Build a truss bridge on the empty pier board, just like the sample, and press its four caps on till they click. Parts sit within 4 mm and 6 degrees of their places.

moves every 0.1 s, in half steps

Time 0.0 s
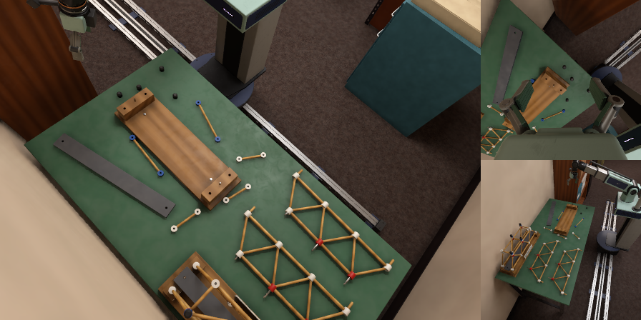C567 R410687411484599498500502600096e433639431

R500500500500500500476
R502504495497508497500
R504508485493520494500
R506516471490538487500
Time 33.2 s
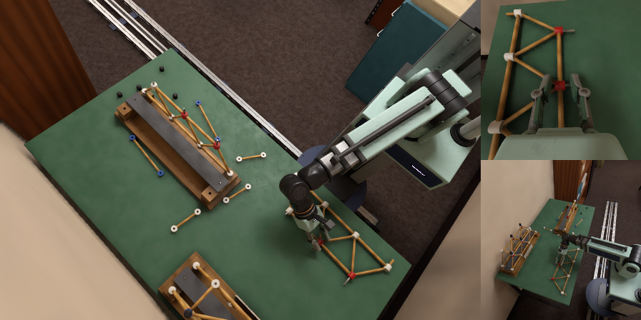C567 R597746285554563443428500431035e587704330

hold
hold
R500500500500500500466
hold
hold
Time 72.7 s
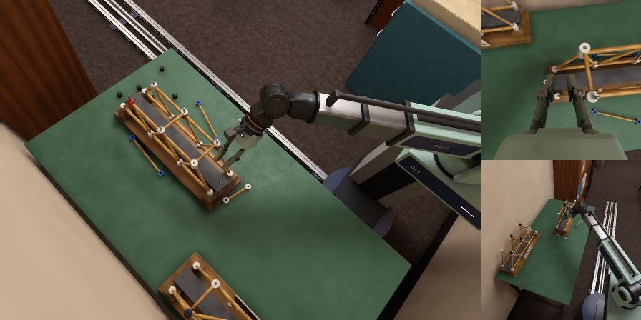C567 R515706333449574456434499575022e569666357

R571610476485512520500
R571612476486512517500
R568608480486512517500
R562598482487512515500
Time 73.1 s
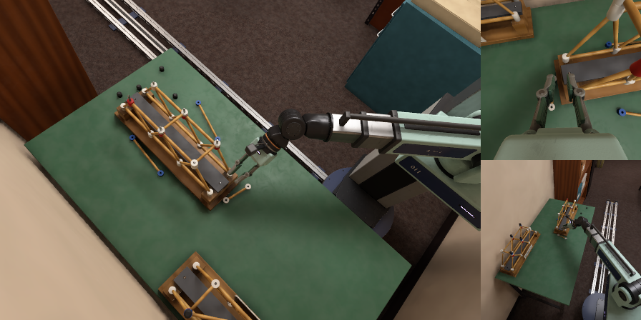C567 R527724329439565454440499580022e586686354

R551584485491510513500
R539570489493508510500
R524554491496504506500
R514538496497502503500
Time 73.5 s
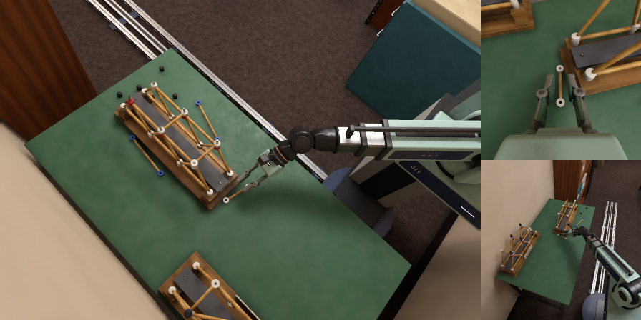C567 R534737327433558454444500583022e597699352

R505522497
hold
hold
hold
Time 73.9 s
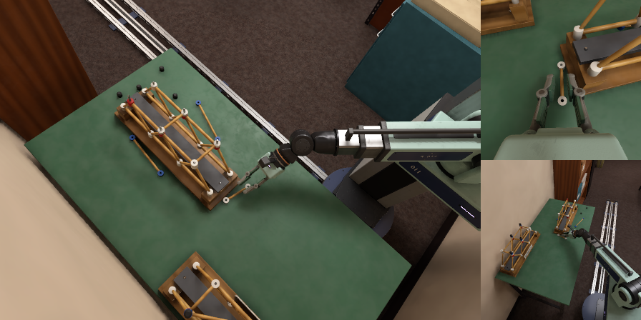C567 R534740327432557454444500583022e598702352

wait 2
R500516500500500500495
R500534500
R500544500
R500544500
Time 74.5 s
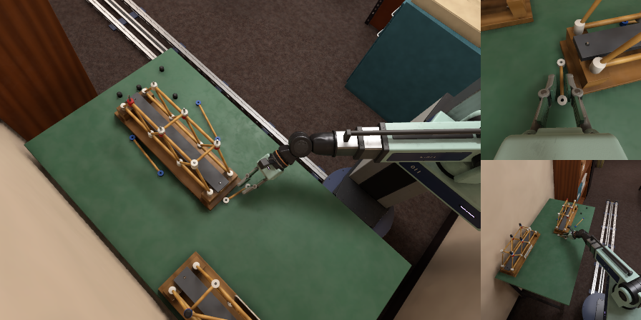C567 R534743327432557454444500583017e597705352

R500536500
R500526500
R500518500
hold
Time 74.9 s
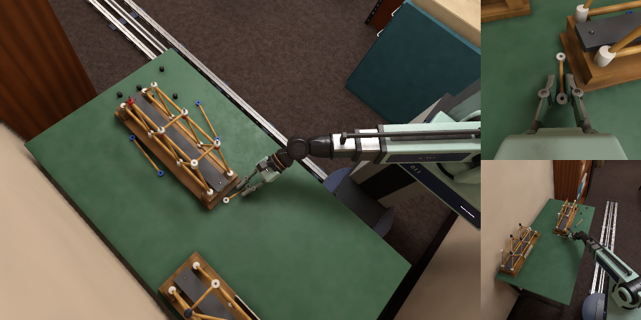C567 R534748327432557454444500583017e597709352

hold
R500502500
hold
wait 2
R500500500500500500483
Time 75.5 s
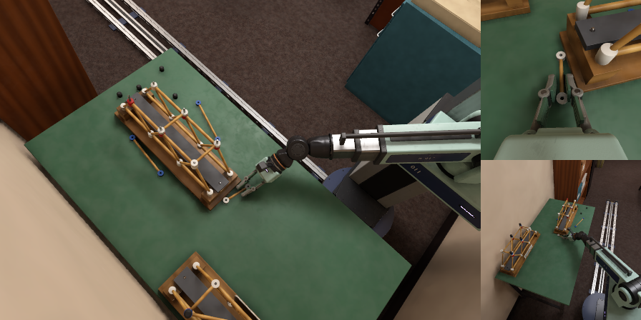C567 R534749327432557454444500583017e597710352

hold
hold
hold
R500496500
